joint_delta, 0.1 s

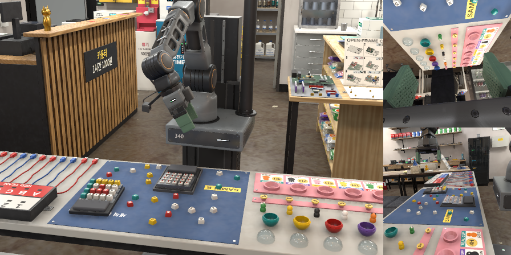R joints 0 23 98 31 68 65, 507 86 259, -9 47 -88, -98 -19 0, 94. Torso joints 462. Base. Camera 1700 434 651, -91 -26 -31, -28 96 0

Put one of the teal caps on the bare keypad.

R561559432446575366500 B500500500
